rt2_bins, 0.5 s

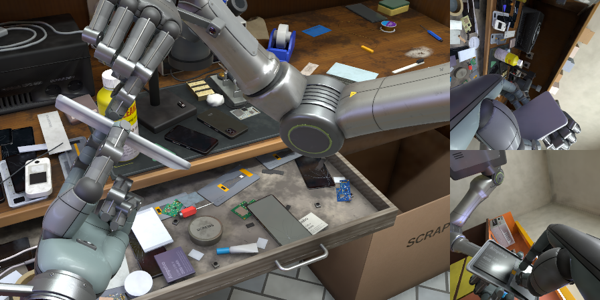R 630 -23 454, 13 77 -62, -54 58 61, 0, tips 18 44 148, 19 66 150, 7 52 88, -12 47 79, -25 46 71. L 627 0 428, -15 -77 62, -54 59 60, 67, tips 17 -14 148, 28 -99 149, 7 -99 149, -12 -51 67, -26 -50 61. Camera 368 378 749, 26 -75 -60, -94 -34 2

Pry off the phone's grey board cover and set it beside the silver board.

0 131 128 131 140 120 109 199 128 117 128 128 139 128 128 128 128 128 128 128 128 128 128 128 128 128 128 128 128 137 128 128 128 128 128 128 128 128 128 128 128 128 128 128 128
